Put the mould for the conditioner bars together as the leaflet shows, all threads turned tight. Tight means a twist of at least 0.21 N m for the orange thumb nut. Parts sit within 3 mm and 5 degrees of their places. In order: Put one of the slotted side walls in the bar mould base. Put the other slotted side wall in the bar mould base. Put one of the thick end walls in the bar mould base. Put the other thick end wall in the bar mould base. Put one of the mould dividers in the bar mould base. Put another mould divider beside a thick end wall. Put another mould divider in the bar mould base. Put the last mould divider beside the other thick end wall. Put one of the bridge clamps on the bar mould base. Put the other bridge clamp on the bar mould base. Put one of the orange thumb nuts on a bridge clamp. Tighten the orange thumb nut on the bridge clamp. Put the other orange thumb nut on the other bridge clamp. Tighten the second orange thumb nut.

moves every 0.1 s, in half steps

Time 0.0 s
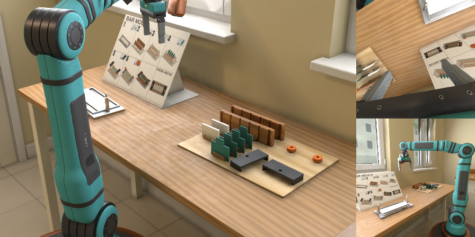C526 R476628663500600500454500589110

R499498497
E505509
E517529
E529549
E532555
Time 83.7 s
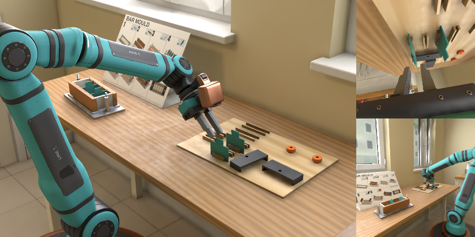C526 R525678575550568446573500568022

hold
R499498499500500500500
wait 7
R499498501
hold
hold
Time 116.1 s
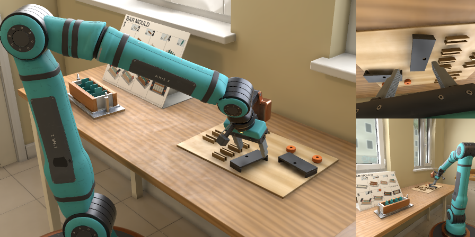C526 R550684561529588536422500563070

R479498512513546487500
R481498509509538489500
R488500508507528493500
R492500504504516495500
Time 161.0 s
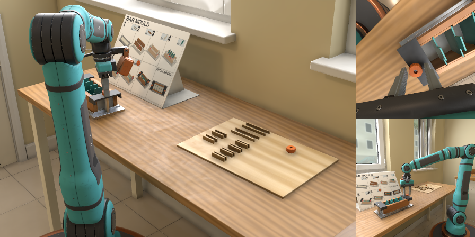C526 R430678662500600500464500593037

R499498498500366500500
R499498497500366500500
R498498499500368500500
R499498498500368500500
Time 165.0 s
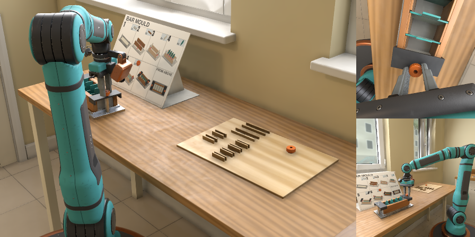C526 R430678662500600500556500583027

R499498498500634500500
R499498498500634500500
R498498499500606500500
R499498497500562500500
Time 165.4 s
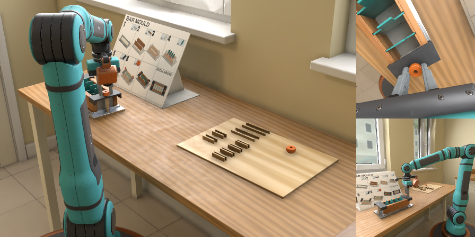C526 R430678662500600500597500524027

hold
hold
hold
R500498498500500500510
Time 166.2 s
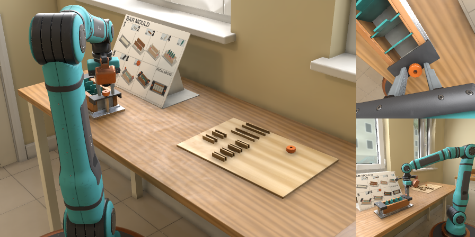C526 R430678662500600500596500527037

R498498498500388500500
R498498499500370500500
R498498499501366498500
R499498499501366499500
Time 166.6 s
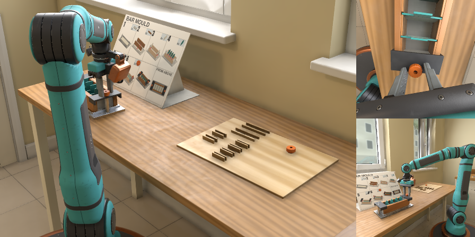C526 R430678663500600500551500586037

R500496497502366499500
R501496497500366500500
R500498498500368500500
R498498498500368500500
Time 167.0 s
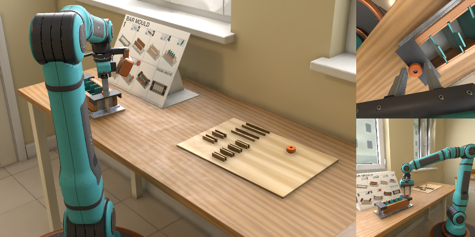C526 R430678663500600500472500596037

R498498498500366500500
R499496497500366500500
R499498497500366500500
R499498499501366501500
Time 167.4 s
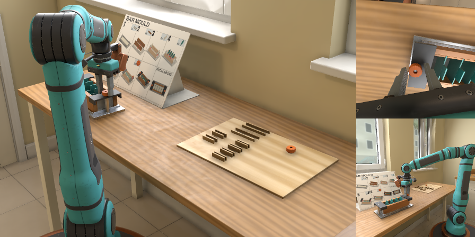C526 R430678662500600500411501546037

R499498498501366502500
R499498498500366500500
R500498498500368500500
R498498498500368500500
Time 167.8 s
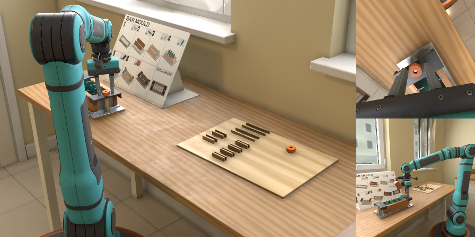C526 R430678663500600500406500467037

R499498498500366500500
R499498497500366500500
R500498497500366500500
R500496497500366500500
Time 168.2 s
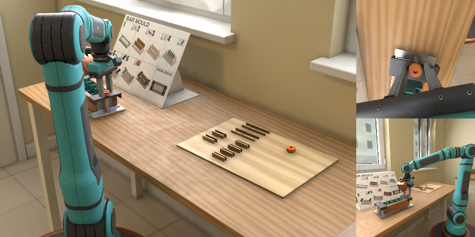C526 R430678662500600500459500409037

R501496497500366500500
R499498498500366500500
R500498498500388500463
R498498498500430500500
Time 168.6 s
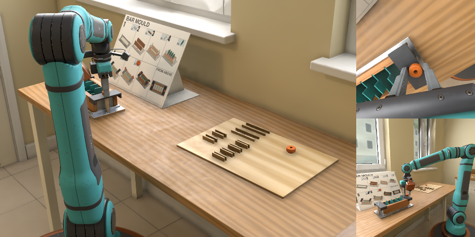C526 R430678662500600500533500406027

hold
hold
R499498497500520500500
R499498497500564500500
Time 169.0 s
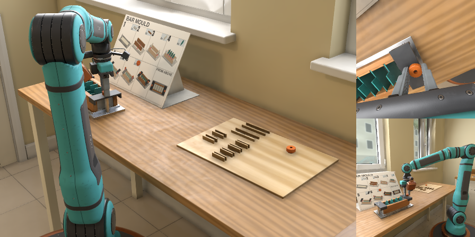C526 R430678662500600500533500406027

R499498497500604500500
R499498498500626500500
R498498498500632500500
R498498498500634500500
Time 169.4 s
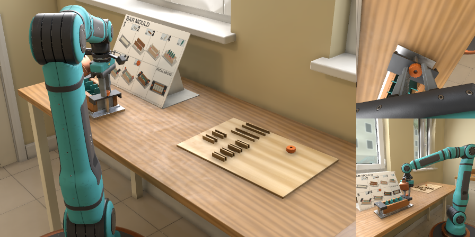C526 R430678662500600500461500408027

R499498498501634502500
R499498498501634502500
R499498498501634502500
R498498499500634500500
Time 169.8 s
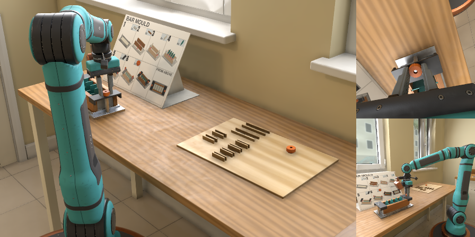C526 R430678662500600500406500466027

R498498499500634500500
R499498498500634500500
R498498498500634500500
R498498498500632500500
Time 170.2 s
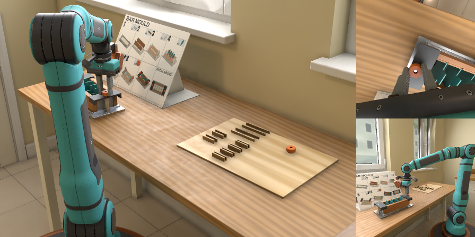C526 R430678662500600500411500545027

R499498498500632500500
R499498498500634500500
R499498499500634500500
R498498499500634500500
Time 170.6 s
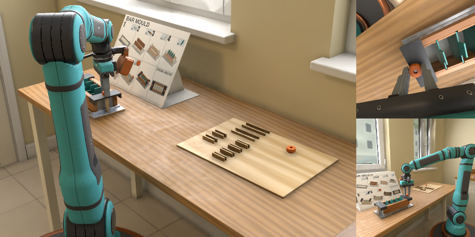C526 R430679662500600500471500596027

R498498499500634500500
R498498498500634500500
R500498498502634500500
R500498498502634500500
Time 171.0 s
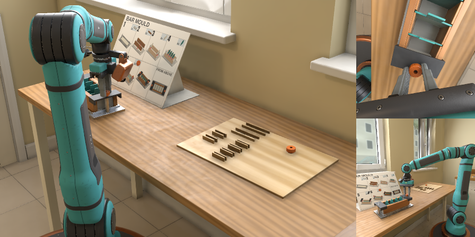C526 R430679662500600500550500587027

R499498498500634500500
R499498498500634500500
R499498499500620500500
R499498497500580500500
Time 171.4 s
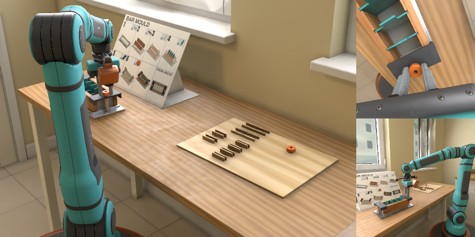C526 R430679662500600500596500528027

hold
hold
hold
R500498498500500500510
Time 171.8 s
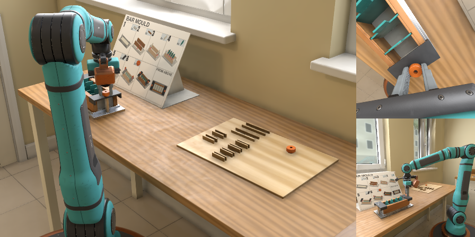C526 R430679662500600500598500519027

hold
R498498498500498500500
R498498498500468500500
R498498498500424500500
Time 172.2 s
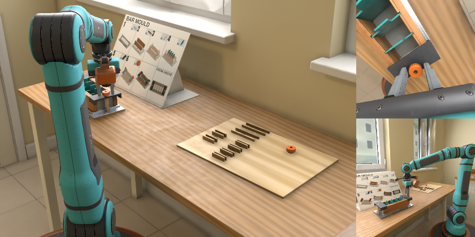C526 R430679662500600500596500528037

R500498498500386500500
R498498499501370498500
R498498499501366498500
R499496499501366499500
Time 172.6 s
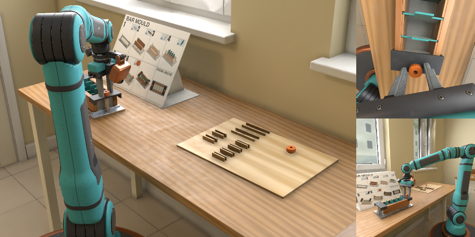C526 R430679663500600500549500587037

R500496497500366500500
R499496498500366500500
R500498498500366500500
R498498498500366500500
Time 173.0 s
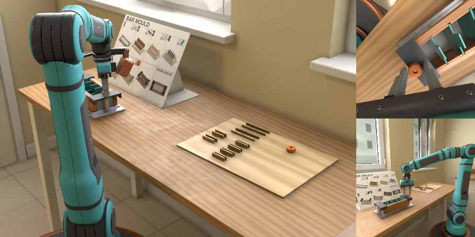C526 R430679663500600500470500595037

R498498498500368500500
R499498497500368500500
R500498497502366501500
R500498497501366501500
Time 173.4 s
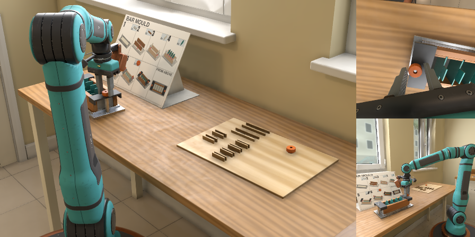C526 R430679663500600500410500544037

R499498498500366500500
R499498498500366500500
R498498498500366500500
R500496498500366500500
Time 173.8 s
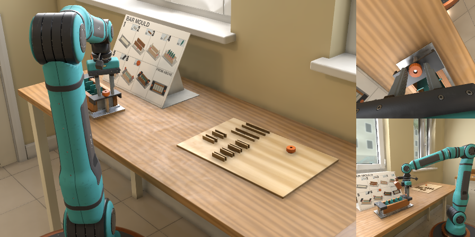C526 R430679663500600500406500465037

R499496498502368501500
R499498497500368500500
R500498497500366500500
R500498497500366500500
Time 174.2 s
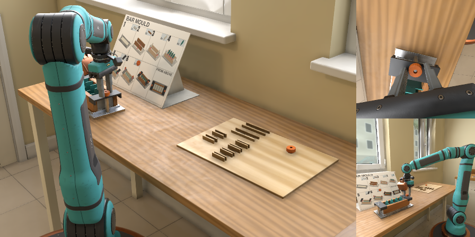C526 R430679662500600500461500408037

R501498497500366500500
R499498498500366500500
R498498498500390500463
R498498498500434500500
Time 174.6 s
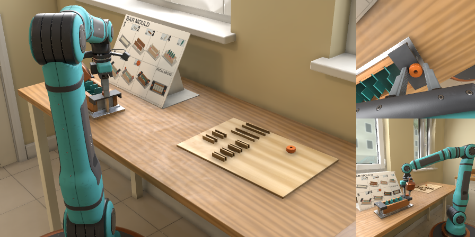C526 R430679662500600500534500406027

hold
hold
R499498497500524500500
R499498497500568500500
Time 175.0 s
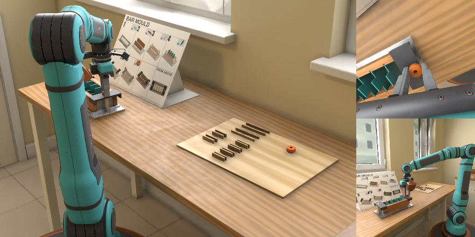C526 R430679662500600500533500405026

R499498497500606500500
R499498498500626500500
R498498498500632500500
R498498498500632500500
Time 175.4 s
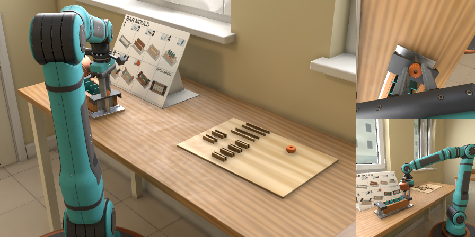C526 R430679662500600500459500409026

R499498498500632500500
R499498498501632502500
R499498498501632502500
R498498499502632501500
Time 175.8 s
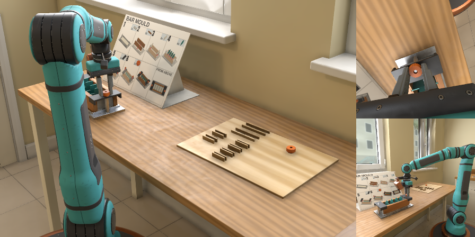C526 R430679662500600500406500466026

R498498499500634500500
R499498498500634500500
R498498498500632500500
R498498498502632502500
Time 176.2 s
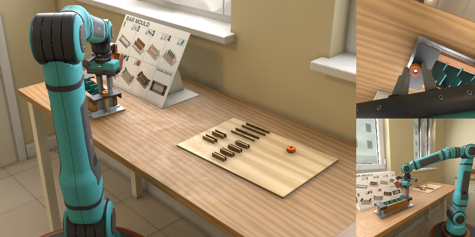C526 R430679662500600500410501544026

R499498498503632501500
R499498498501632502500
R499498499500632500500
R498498499500632500500
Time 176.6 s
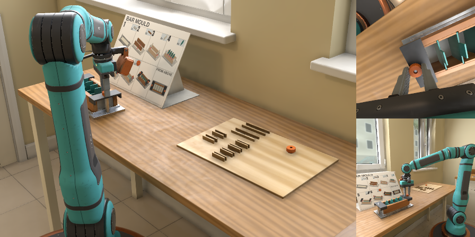C526 R430679662500600500470500595026

R498498499500634500500
R498498500500634500500
R498498498500634500500
R500498498500632500500
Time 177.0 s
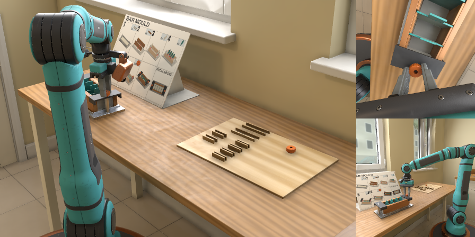C526 R430679662500600500547500588027

R499498498500610500500
R499498498500568500500
R499498499
hold
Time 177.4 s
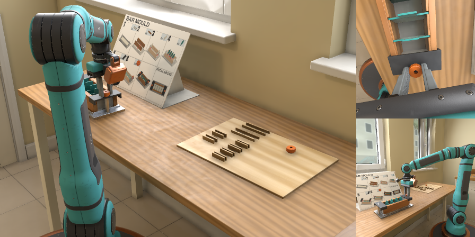C526 R430679662500600500577500563027

R500498497500502500500
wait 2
R500498497500544500500
R500498497500582500500
R498498499500580500500
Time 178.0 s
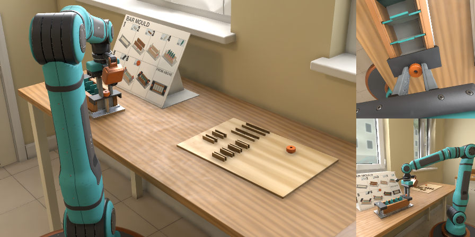C526 R430679662500600500589500546027

hold
hold
hold
hold
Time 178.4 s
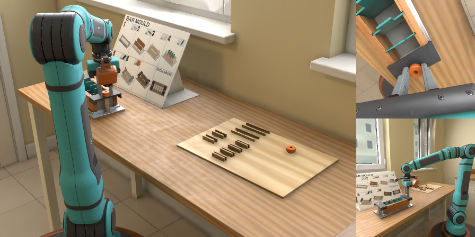C526 R430679663500600500596500528027

R501498498500502500510
hold
hold
hold
R499498498502476501500
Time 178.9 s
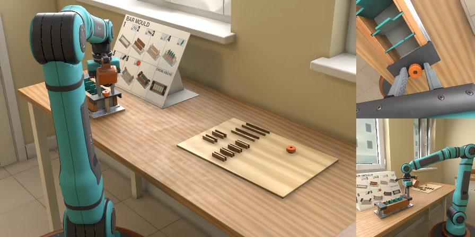C526 R430679663500600500596500528037

R499498498502432501500
R499498497500390500500
R499496497500370500500
R498498499500364500500
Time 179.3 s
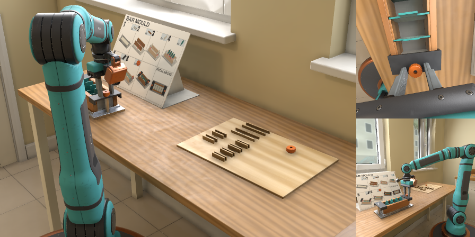C526 R430679663500600500569500573037

R499498499501364499500
R499498498502362499500
R499496498502364499500
R500496498500364500500
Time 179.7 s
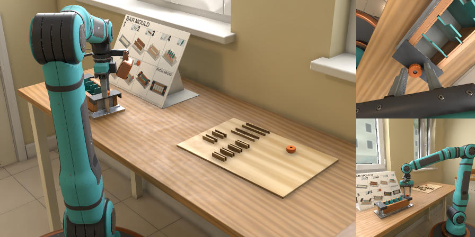C526 R430679663500600500493500600037

R498498498500364500500
R499498498500370500463
R499498497500408500500
hold
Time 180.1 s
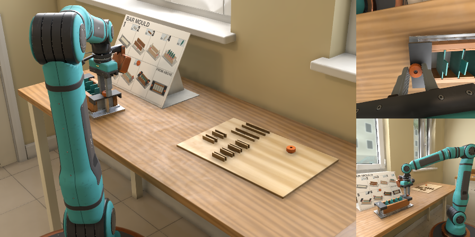C526 R430679662500600499426500567028

hold
R499498498503504500500
R499498498503538500500
R499498498500576500500
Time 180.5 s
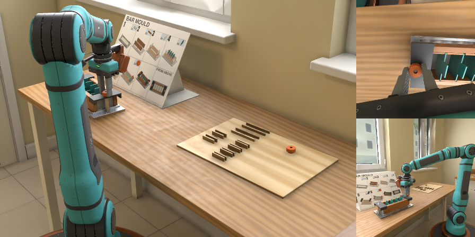C526 R430679662500600500426500567027

R499498499500604500500
R498498499500612500500
R498498499500614500500
R498498499500616500500
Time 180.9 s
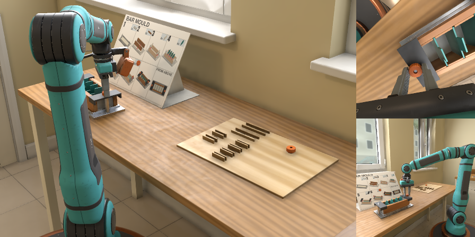C526 R430679662500600500480500598028

R498498500500616500500
R498498500500610500500
R500498500500578500500
R500498500500540500500
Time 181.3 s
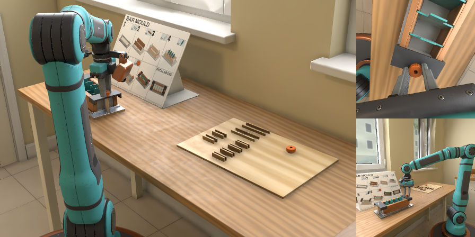C526 R430679662500600500542500591027

hold
hold
hold
R499498498502502499514
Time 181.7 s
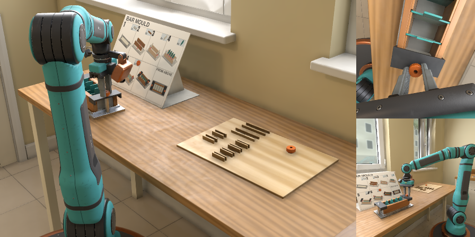C526 R430679662500600500546500589026

hold
hold
hold
R499484498
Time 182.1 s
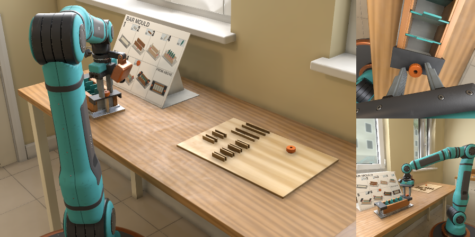C526 R430679662500600500547500588040

R499460498
R517440489500494500506
R549434472500480500500
R582446453500466500500
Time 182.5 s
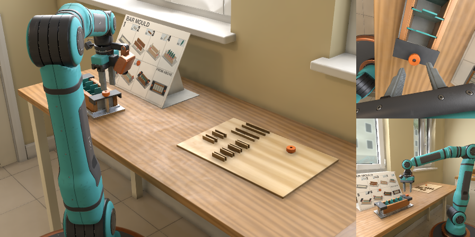C526 R435670660500600500541500591046

R603466442500456500500
R614484436500452500500
R617496434499450498500
R619500433500450498500
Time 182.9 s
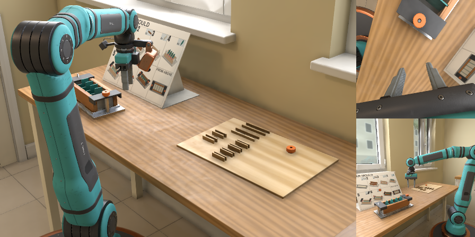C526 R455667649499600500513500599046

R620502432500450498500
R620502432500450498500
R621504434500448498500
R620504433500448498500
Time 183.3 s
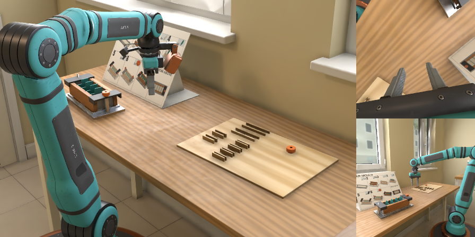C526 R475668638499600501483499598046

R620504433498448498500
R621504432499450496500
R620504434499450496500
R620504433499450497500
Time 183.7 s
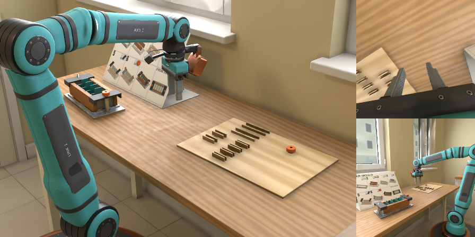C526 R496668627499600501454499589046

R620502433499450497500
R621502433499448497500
R621504432499448497500
R620504432498448499500
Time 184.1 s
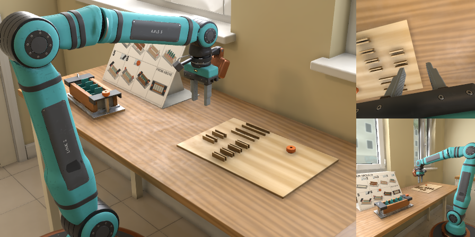C526 R517669615499600501429499570046

R621504432499450499500
R620504433499450499500
R621504433499450498500
R620504434499448498500
